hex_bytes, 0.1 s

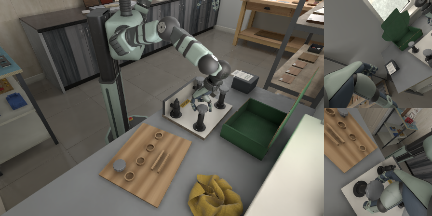R 176 537 629, 26 95 -15, -81 30 50, 55, tips 13 5 104, 20 73 105, 6 73 105, -8 34 55. L 241 246 1132, 0 100 1, -87 -1 50, 81, tips 13 10 103, 18 -89 104, 3 -89 105, -11 -90 102. Base. Camera 669, 0 65 76, 100 0 0

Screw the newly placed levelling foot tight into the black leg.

8008077FB80B81C8145CE7FF8258008007E98008017DE801800800800800800800800800800000800800800800800800800800800800800800800800800
